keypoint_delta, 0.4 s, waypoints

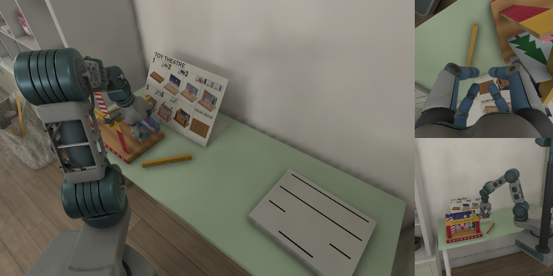R -217 629 682, 28 94 21, 24 -28 93, 34, tips 0 -27 157, 27 0 157, 0 27 157, -27 0 157. Base. Camera 809, 0 71 71, 100 0 0

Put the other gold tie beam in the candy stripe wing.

R538624489494499475517508458t500500500i500500500m500500500r500500500 B500500500
